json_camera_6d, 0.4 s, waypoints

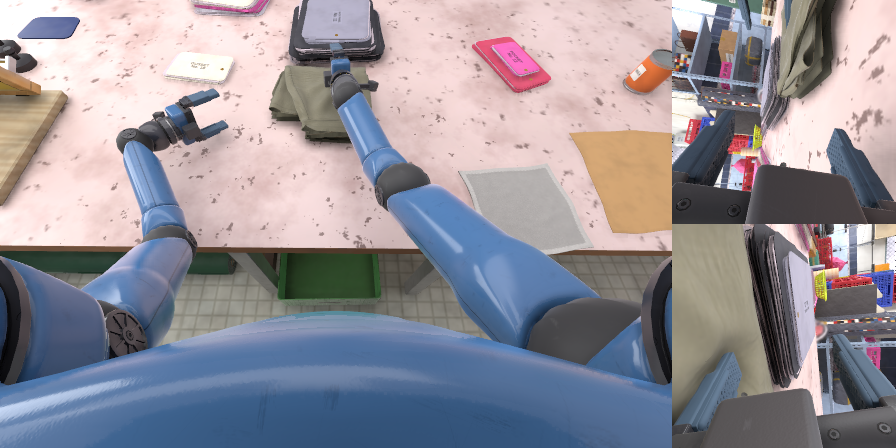R -1 -481 836, -14 -74 66, -4 -66 -75, 89. L -330 -317 770, 73 -55 42, -10 52 85, 90. Base. Head 0 64. Camera 645, 0 -44 -90
{"right": {"position": [-0.001, -0.481, 0.836], "rotation": [-0.990, 0.126, -0.062, -0.037, -0.661, -0.750], "gripper": 0.089}, "left": {"position": [-0.330, -0.317, 0.770], "rotation": [0.680, 0.656, -0.326, -0.097, 0.522, 0.848], "gripper": 0.090}, "base": [0.000, 0.000, 0.000], "head": [0.000, 1.121]}

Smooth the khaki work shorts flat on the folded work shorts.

{"right": {"position": [0.000, -0.482, 0.835], "rotation": [-0.990, 0.126, -0.062, -0.038, -0.662, -0.749], "gripper": 0.090}, "left": {"position": [-0.330, -0.318, 0.771], "rotation": [0.687, 0.652, -0.322, -0.098, 0.521, 0.848], "gripper": 0.090}, "base": [-0.001, 0.000, 0.000], "head": [0.000, 1.120]}
